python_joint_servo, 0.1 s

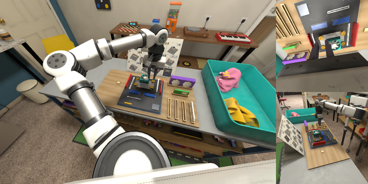R joints -41 108 78 111 69 95 -53, 655 -137 998, 0 0 -100, 35 94 0, 21. Torso joints 580. Base. Camera 246 -9 1367, 63 -7 -77, -11 -99 0
arm.servo_j([-0.708, 1.887, 1.355, 1.936, 1.198, 1.655, -0.924])
arm.gripper.move(0.021)
torso.move(0.580)
base.move(0.000, 0.000, 0.000)

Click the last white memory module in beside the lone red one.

arm.servo_j([-0.613, 1.905, 1.373, 1.999, 1.183, 1.608, -1.073])
